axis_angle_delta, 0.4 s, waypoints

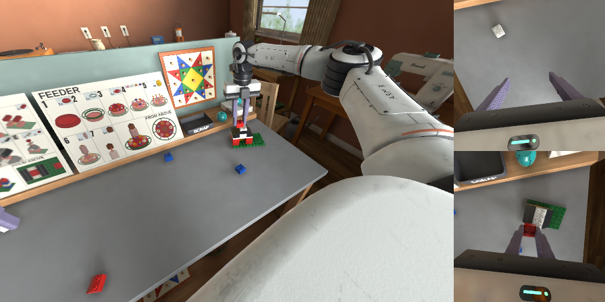R 561 -439 137, 0 1 -100, -41 -91 -1, 30. L 537 298 164, 0 0 -100, -12 -99 0, 106. Base. Head -37 44. Camera 136 -50 510, 58 -44 -69, -60 -80 0

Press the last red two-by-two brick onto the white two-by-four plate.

right position: 1.4 -3.3 -0.9; rotation: -0.07 -0.09 -0.99 4.5; gripper: 0.0
left position: 0.0 0.0 0.1; rotation: -0.60 0.56 0.57 0.4
base: 0.0 0.0 0.0
